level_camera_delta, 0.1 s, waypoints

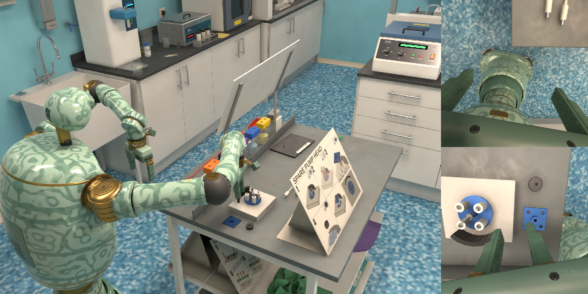R 34 911 1261, 10 99 -2, -35 1 -94, 32. L -337 860 1342, 0 100 0, 71 0 -71, 110. Base. Camera 1030, -2 49 87, 100 4 0

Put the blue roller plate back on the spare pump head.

R468545474504529511500 L500501500500500500500 B500500500
